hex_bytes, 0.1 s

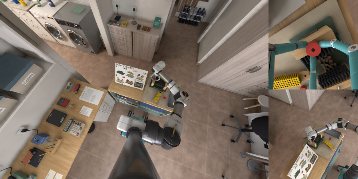R 266 1057 559, 0 100 0, 98 0 18, 29, tips 0 -21 199, 18 11 199, -19 10 199. Base. Camera 1185, 0 93 36, 100 0 0

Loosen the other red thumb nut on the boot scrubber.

80080080080080155BEB480080080080080080080E7F97F9800800800
